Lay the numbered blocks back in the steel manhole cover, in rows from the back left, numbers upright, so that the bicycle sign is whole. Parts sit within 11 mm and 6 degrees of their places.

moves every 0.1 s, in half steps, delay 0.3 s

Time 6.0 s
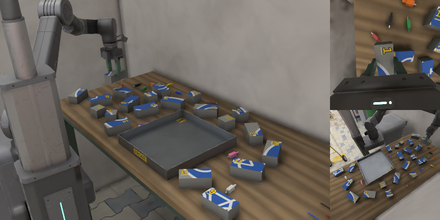C526 R433661664500600500584500446048e397564586

R573494406498464500500
R573494406500464500500
R575494407500464500500
R575496407500464500500
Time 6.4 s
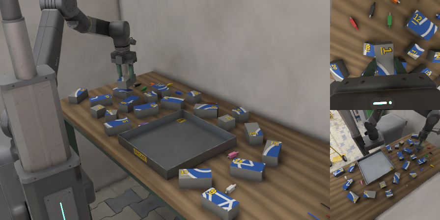C526 R447661646500600500595500468048e405557576

R573496406500464500500
R573496408500464500500
R575496409500464498500
R575496409498462498500
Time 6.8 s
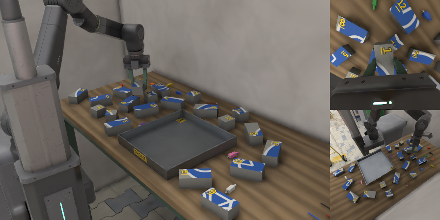C526 R464661626499600500600501495048e413552566

R575496409498462500500
R573498408500464500500
R573500408500464500500
R573502410500464500500
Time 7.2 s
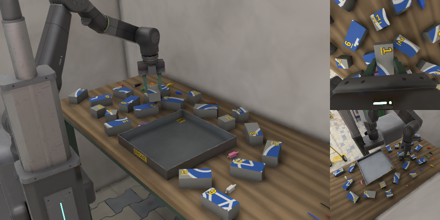C526 R481661606500600500597500523048e421551558

R568504418500468500500
R557506427500472498500
R541506446500478498500
R525504466500486500500
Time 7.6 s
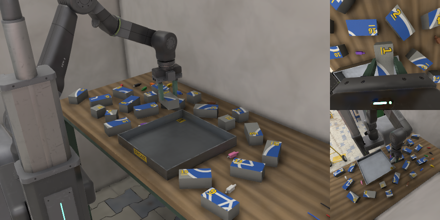C526 R499662584499600500586501551048e430552550

R511500485498494500500
hold
hold
hold
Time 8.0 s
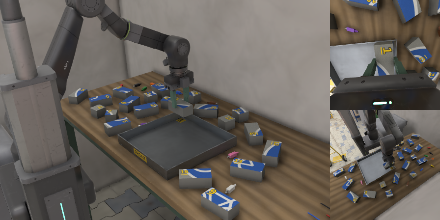C526 R506664576499600500580500560048e434553547

hold
R498496502
R496496504
hold
hold
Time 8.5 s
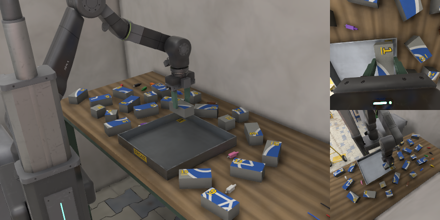C526 R506663576500600500580500561048e434553547

hold
R502502496
R504506496
R504506498
R500508500
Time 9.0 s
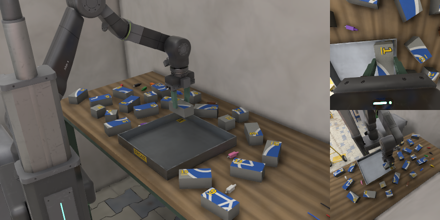C526 R506664576500600500580500561048e434553548

R498522500
R496536500
R496540502
R496536504
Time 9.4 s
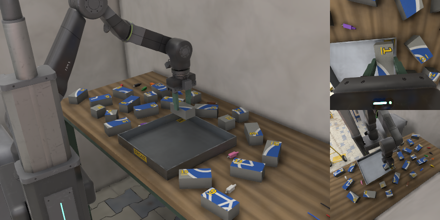C526 R507667576500600500580500560048e436555549

R498524504
R498516502502500500510
R498506500502500498505
hold
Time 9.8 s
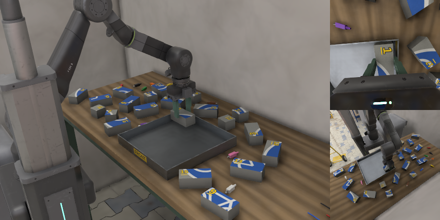C526 R506676576500600500580501560048e439558551

hold
hold
hold
R496498500500500498500
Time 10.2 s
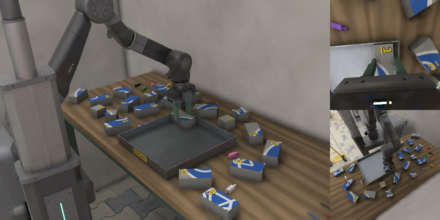C526 R506677576500600501580499560053e440559551

R496494500507500489500
R498488502516500479500
R498486502518500478500
R502488504516500479500
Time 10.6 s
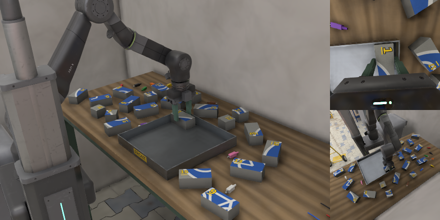C526 R506676577506600504579493560053e438557550

R509492509509500487500
R515496513
R513500511
hold
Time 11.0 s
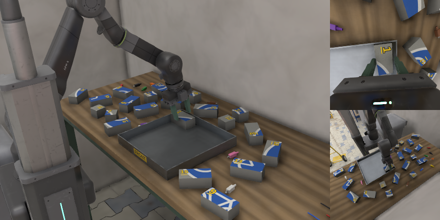C526 R507674577518597514578478559054e434553547

hold
R498498500
R498494500
R496482500
R494468501500498500507
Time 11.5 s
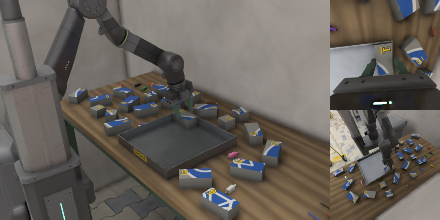C526 R509675579518597514578478559053e435554548

R489464515496494504500
R483466537493488509500
R476472564491480511500
R470478588489472511500
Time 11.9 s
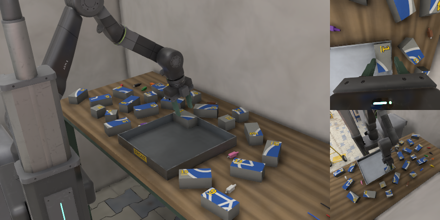C526 R508669580516598513577479561053e432552547

R464490603489468511500
R462504607489466509500
R465508599489466509500
R468508585489470507500
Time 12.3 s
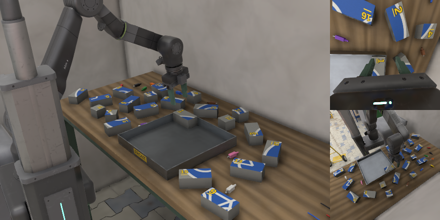C526 R502665598506600507565491576060e431555556

R478508564494480503500
R486506541498488502500
R492502517
R498498504502498500500
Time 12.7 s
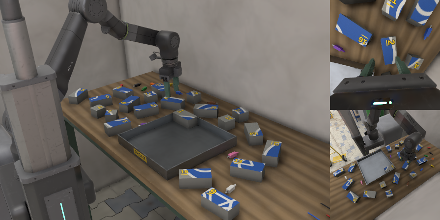C526 R495667618500600500546500589060e430563568

R498498500
hold
R500502498
R506512497
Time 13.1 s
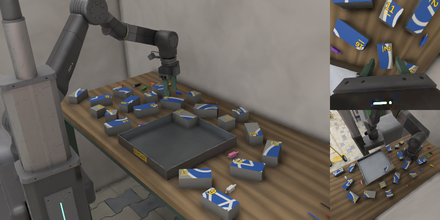C526 R495667619500600500545500590060e430564570

R509524495
R507528495
R502528498
R498528500
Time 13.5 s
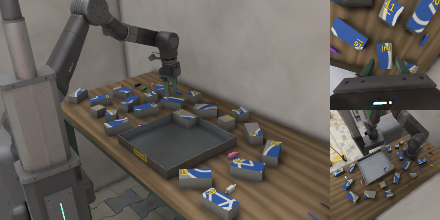C526 R496670619500600500545500590060e432565570

R496528500500498500460
R498520498500498500460
R498510498500500500460
R498502498500500500460
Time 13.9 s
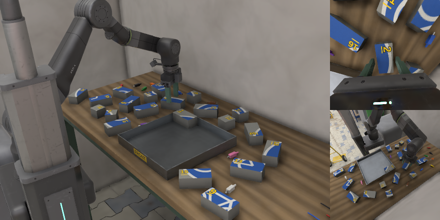C526 R496677619500600500544500590057e433568572

R498502498500500500490
R498502498500500500490
R498502498500500500490
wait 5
R498484498
R498464498
R500440500
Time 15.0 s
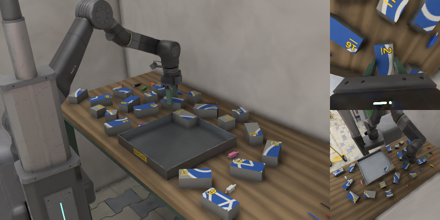C526 R496678619500600500544500590048e434569572

R500428496
R506440482500504498500
R512458463500508498500
R522472436500514500500
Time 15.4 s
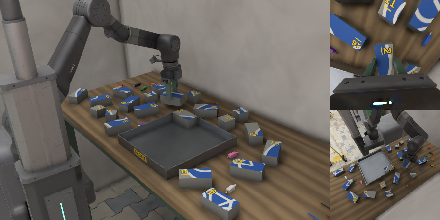C526 R496667619500600500544500590048e431564569

R532478415500518500500
R537484401500520500500
R540490395500522500500
R540494393500524500500
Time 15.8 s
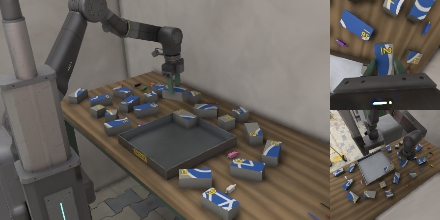C526 R501661606500600500553500585048e432559561

R540498391500522500500
R540500393500522500500
R538504395498522500500
R535506403498520500500
